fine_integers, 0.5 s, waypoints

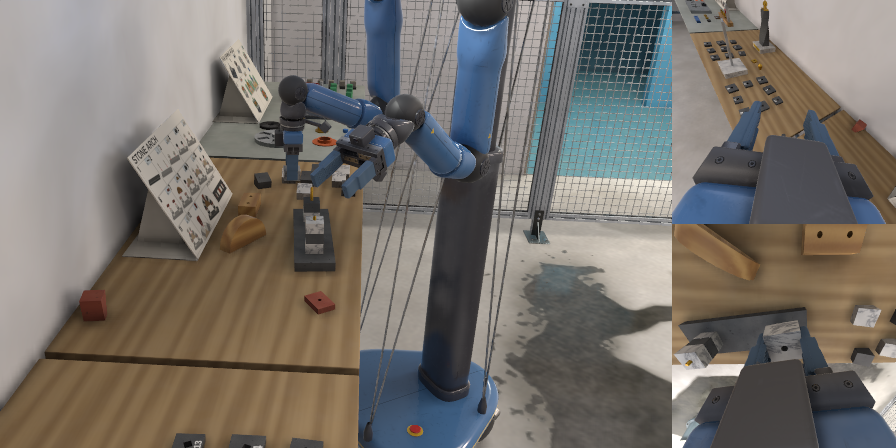R 339 -181 158, 1 0 -100, -34 -94 0, 43. L 510 391 367, 86 35 -37, 38 -93 0, 62. Base. Camera 1006 1338 796, -42 -80 -43, -89 46 3
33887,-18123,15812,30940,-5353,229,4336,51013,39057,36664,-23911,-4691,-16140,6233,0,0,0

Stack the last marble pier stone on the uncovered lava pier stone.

31761,-16133,15412,30779,-6518,4,3500,51073,39108,36584,-23965,-4643,-16056,6233,12,4,13
